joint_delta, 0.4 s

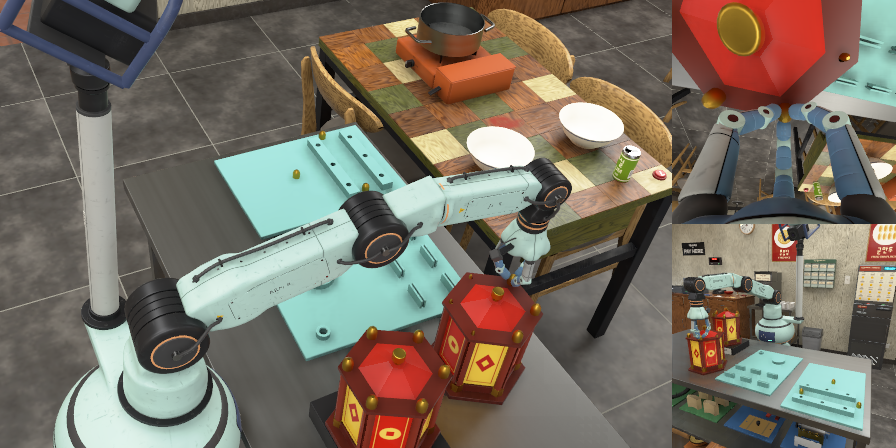R joints 5 62 28 0 85 -76, 697 -60 1036, 2 0 -100, 33 94 0, 11, tips 0 -12 146, 12 8 146, -12 7 146. Torso joints 312. Base. Camera -205 -809 2186, 38 62 -69, 89 -46 8

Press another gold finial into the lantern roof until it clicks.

R500500504500495500512t500492500i506503500m494503500 B500500500
